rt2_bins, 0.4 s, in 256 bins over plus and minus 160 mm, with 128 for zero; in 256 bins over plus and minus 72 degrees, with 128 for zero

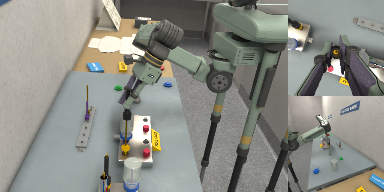R 693 275 236, 47 3 -88, 7 -100 0, 12. Base. Camera 883 1099 715, -25 -85 -47, -97 24 7

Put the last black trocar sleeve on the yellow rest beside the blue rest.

0 128 129 83 128 128 128 236 128 128 128
